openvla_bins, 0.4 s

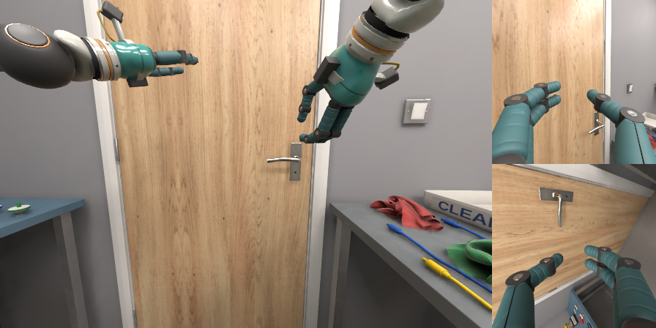R 124 -78 342, -19 45 87, 15 89 -43, 32, tips 0 -25 145, 12 24 146, -12 24 147. L -146 -235 389, 56 -41 72, 82 14 -56, 39, tips 0 29 146, 12 -27 146, -12 -28 147. Base. Camera 242, 0 -99 -14

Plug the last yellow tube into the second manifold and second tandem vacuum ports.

164 161 125 79 185 171 64 128 128 128 128 128 128 128 128 128 128 128 128 128 128 128 78 128 128 128 128 128 128 128 128 128 128 128 128
